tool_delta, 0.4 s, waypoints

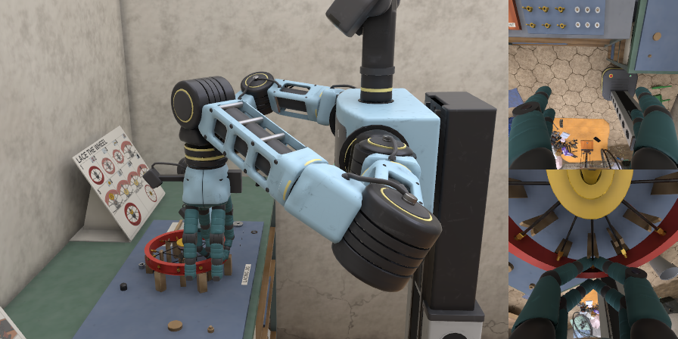R -101 594 1198, 21 97 -10, 58 -4 81, 0, tips 18 -8 129, 19 7 129, -19 5 129, -19 -5 129. L -71 350 726, 0 100 0, 8 0 100, 112, tips 19 66 131, 19 -66 131, -19 -66 131, -19 66 131. Base. Camera 683, -1 30 95, 100 2 0

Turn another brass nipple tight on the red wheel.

R501507502559501465501t500512494i500479488m500481489r500518489 L500501500500500500500 B500500500
